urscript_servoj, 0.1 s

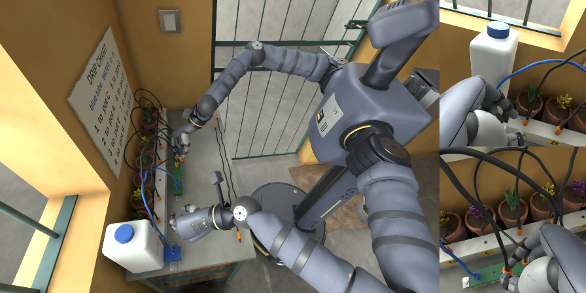R joints 97 5 -111 73 78 -43 108, 629 127 141, -9 59 -80, 93 -24 -28, 1, tips 15 35 124, 16 59 125, 7 45 63, -10 43 55, -22 42 51. L joints 98 84 -109 119 37 -43 124, 563 368 189, 51 -49 -71, -68 -74 2, 9, tips 15 -30 125, 15 -64 126, 6 -43 74, -10 -40 66, -22 -39 60. Torso joints 655. Base. Camera 445 585 751, 5 -66 -75, -99 -14 6
servoj([1.6911, 0.0863, -1.9454, 1.2689, 1.3549, -0.7528, 1.8936]) # right
rq_move(251) # right
set_thumb([0.015, 0.035, 0.124]) # right
set_index([0.016, 0.059, 0.125]) # right
set_middle([0.007, 0.045, 0.063]) # right
set_ring([-0.010, 0.043, 0.055]) # right
set_little([-0.022, 0.042, 0.051]) # right
servoj([1.7095, 1.4632, -1.9062, 2.0706, 0.6465, -0.7571, 2.1627]) # left
rq_move(232) # left
set_thumb([0.015, -0.030, 0.125]) # left
set_index([0.015, -0.064, 0.126]) # left
set_middle([0.006, -0.043, 0.074]) # left
set_ring([-0.010, -0.040, 0.066]) # left
set_little([-0.022, -0.039, 0.060]) # left
set_torso([0.655])
set_base([0.000, 0.000, 0.0000])

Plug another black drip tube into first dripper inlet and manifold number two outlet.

servoj([1.6904, 0.0089, -2.0020, 1.2477, 1.2109, -0.8311, 2.1516]) # right
rq_move(255) # right
set_thumb([0.016, 0.047, 0.120]) # right
set_index([0.018, 0.048, 0.121]) # right
set_ring([-0.011, 0.044, 0.055]) # right
servoj([1.7243, 1.5420, -1.8921, 2.1092, 0.7665, -0.6607, 1.9798]) # left
set_middle([0.006, -0.044, 0.074]) # left
set_little([-0.021, -0.039, 0.060]) # left
set_base([0.000, 0.000, 0.0001])
